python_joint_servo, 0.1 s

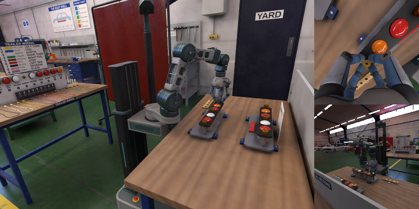R joints 31 -89 16 95 0 69 -118, 409 239 107, 0 0 -100, -100 7 0, 19, tips 0 -19 157, 19 0 157, 0 20 157, -19 0 157. Torso joints 533. Base. Camera 625 -943 524, -48 81 -35, 87 48 -7
arm.servo_j([0.549, -1.556, 0.273, 1.665, 0.004, 1.201, -2.065])
arm.gripper.move(0.019)
arm.move_thumb(0.000, -0.019, 0.157)
arm.move_index(0.019, 0.000, 0.157)
arm.move_middle(0.000, 0.020, 0.157)
arm.move_ring(-0.019, 0.000, 0.157)
torso.move(0.533)
base.move(0.000, 0.000, 0.000)

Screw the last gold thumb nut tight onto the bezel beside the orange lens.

arm.servo_j([0.532, -1.539, 0.262, 1.677, 0.006, 1.201, -1.562])
arm.gripper.move(0.004)
arm.move_thumb(0.000, -0.003, 0.150)
arm.move_index(-0.002, 0.000, 0.145)
arm.move_middle(0.000, -0.002, 0.146)
arm.move_ring(0.002, 0.000, 0.146)
